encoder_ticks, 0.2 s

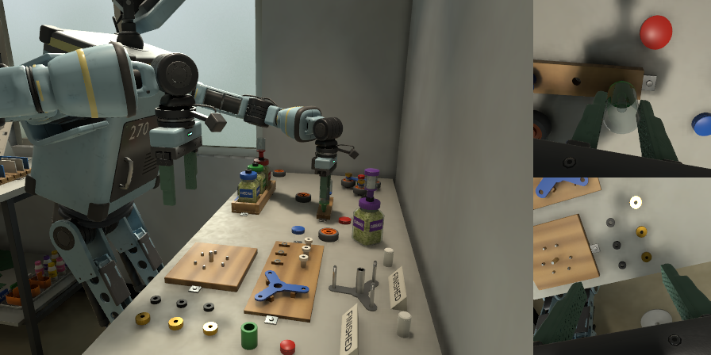R joints 126 77 -99 118 -82 95 -139, 388 -392 264, -1 1 -100, 0 -100 -1, 80. L joints 88 24 -75 62 72 -87 29, 602 199 83, 0 -1 -100, -13 -99 1, 33. Torso joints 472. Base. Camera 706 -1026 494, -23 93 -28, 97 24 0
3479,2925,917,3387,1116,3134,463,80,3050,2320,1196,2758,2862,1054,2375,33,472,0,0,2048

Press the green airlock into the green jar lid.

3480,2925,917,3387,1116,3134,464,80,3075,2357,1218,2836,2880,997,2408,23,472,0,0,2048
